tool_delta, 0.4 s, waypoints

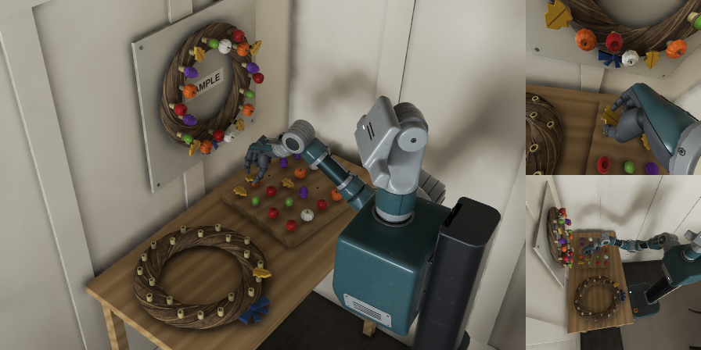R -27 1163 1456, -31 94 -15, -52 -4 85, 18, tips 15 23 124, 15 68 125, 6 44 65, -10 41 58, -22 41 53. Base. Camera 1317, 0 62 78, 100 0 0

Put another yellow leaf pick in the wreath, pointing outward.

R565448520520503445485t500506499i501494498m500500500r500500500l500500500 B500500500
